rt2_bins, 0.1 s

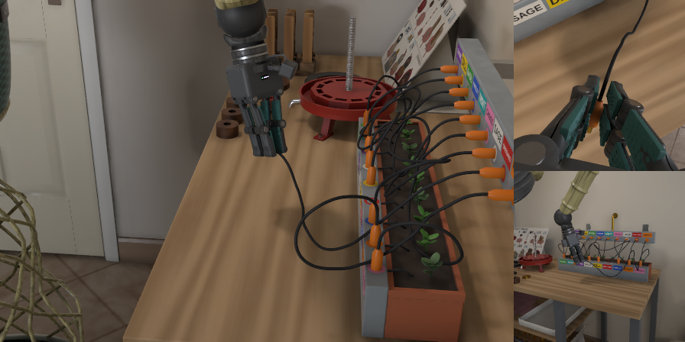R 650 -189 136, 17 -26 -95, -84 -55 0, 13. Base. Camera 494 -1295 642, 11 89 -45, 99 -12 0

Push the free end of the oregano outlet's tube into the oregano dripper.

0 138 118 146 112 116 127 241 128 128 128
